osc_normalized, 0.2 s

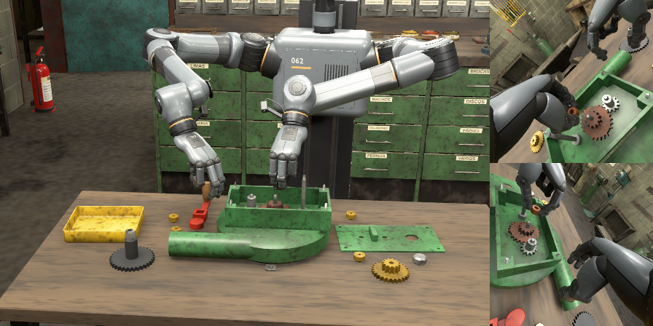R 643 -216 151, 0 0 -100, 64 77 0, 50, tips 17 13 124, 27 80 124, 6 80 125, -13 40 67. L 586 -45 159, 1 0 -100, -100 10 0, 12, tips 16 -31 123, 25 -60 125, 6 -60 124, -13 -42 56. Base. Camera 1935 141 763, -91 -18 -38, -20 98 0

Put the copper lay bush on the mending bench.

[-0.089, 0.204, 0.008, 0.000, 0.000, 0.000, -0.04, 0.000, 0.000, 0.000, 0.000, 0.000, 0.000, 0.000, 0.000, 0.000, 0.000, 0.000, 0.000, 0.166, 0.212, -0.006, 0.001, 0.002, 0.035, 1.00, 0.000, 0.051, 0.026, 0.000, -0.031, 0.015, 0.000, -0.029, 0.018, -0.001, -0.006, 0.001, 0.000, 0.000, 0.000]
